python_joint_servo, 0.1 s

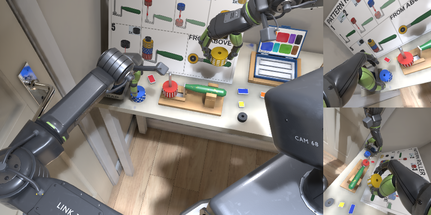R joints 124 60 -113 123 -84 52 -162, 421 -159 978, 1 -1 -100, 71 71 0, 41, tips 15 17 124, 24 73 125, 6 74 125, -11 43 56, -22 42 51. L joints 88 33 -90 99 -113 58 -143, 531 44 878, 0 0 -100, -82 58 0, 63, tips 14 -8 125, 24 -86 126, 7 -85 126, -10 -40 66, -22 -39 60. Torso joints 332. Base. Camera 39 235 1567, 46 -25 -85, -52 -85 -3
right.servo_j([2.167, 1.044, -1.969, 2.149, -1.461, 0.903, -2.821])
right.gripper.move(0.041)
right.move_thumb(0.015, 0.017, 0.124)
right.move_index(0.024, 0.073, 0.125)
right.move_middle(0.006, 0.074, 0.125)
right.move_ring(-0.011, 0.043, 0.056)
right.move_little(-0.022, 0.042, 0.051)
left.servo_j([1.535, 0.584, -1.575, 1.736, -1.977, 1.006, -2.493])
left.gripper.move(0.063)
left.move_thumb(0.014, -0.008, 0.125)
left.move_index(0.024, -0.086, 0.126)
left.move_middle(0.007, -0.085, 0.126)
left.move_ring(-0.010, -0.040, 0.066)
left.move_little(-0.022, -0.039, 0.060)
torso.move(0.332)
base.move(0.000, 0.000, 0.000)

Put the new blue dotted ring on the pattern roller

right.gripper.move(0.025)
right.move_thumb(0.016, 0.030, 0.122)
right.move_index(0.024, 0.068, 0.124)
right.move_middle(0.006, 0.068, 0.124)
right.move_little(-0.022, 0.041, 0.051)
left.servo_j([1.535, 0.581, -1.575, 1.736, -1.978, 1.006, -2.491])
left.move_thumb(0.014, -0.007, 0.125)
left.move_middle(0.007, -0.086, 0.126)
left.move_little(-0.021, -0.039, 0.059)
